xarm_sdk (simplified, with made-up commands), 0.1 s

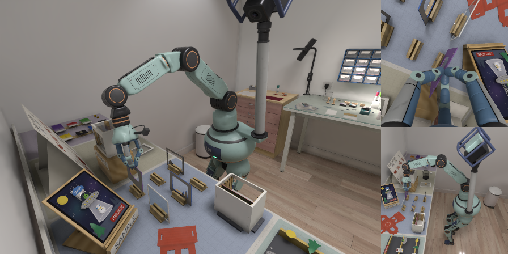R 590 140 135, 0 28 -96, 99 13 3, 0, tips 0 -9 146, 6 4 145, -5 4 146. Base. Camera 758 742 534, -54 -74 -40, -80 60 -3
arm.set_servo_cartesian([590.4, 140.4, 134.8, 178.0, -16.0, 97.8])
arm.set_gripper_position(0)
arm.move_thumb(0.0, -8.9, 146.5)
arm.move_index(6.3, 4.2, 145.1)
arm.move_middle(-5.2, 4.1, 145.7)
base.move(0.0, 0.0, 0.0)

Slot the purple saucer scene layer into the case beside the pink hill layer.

arm.set_servo_cartesian([577.8, 155.2, 174.8, 177.9, -16.4, 98.1])
arm.move_thumb(0.0, 1.8, 140.9)
arm.move_index(-4.8, -3.0, 138.0)
arm.move_middle(5.6, -3.5, 137.8)
base.move(-0.1, -0.1, 0.0)
